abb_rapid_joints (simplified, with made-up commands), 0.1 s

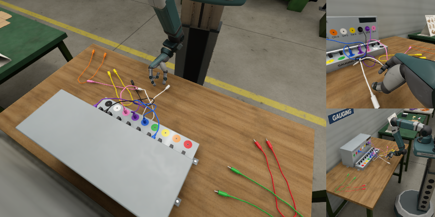R joints 16 79 131 -84 58, 442 -72 876, 60 36 -72, 52 -86 0, 18, tips 15 24 124, 15 70 126, 6 44 74. Torso joints 829. Camera 929 135 1447, -51 -20 -83, -35 94 -1
MoveAbsJ [16.1,78.6,130.8,-84.5,58.0], v10, fine, tool0;
g_MoveTo 18.3;
Set_thumb [15.0,23.6,124.2];
Set_index [15.3,70.1,125.6];
Set_middle [6.2,43.6,74.2];
Set_torso [828.6];

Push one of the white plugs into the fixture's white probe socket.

MoveAbsJ [16.1,79.5,130.1,-85.0,58.8], v40, fine, tool0;
g_MoveTo 18.7;
Set_thumb [15.1,23.2,124.2];
Set_index [15.2,70.5,125.6];
Set_middle [6.1,43.6,73.9];
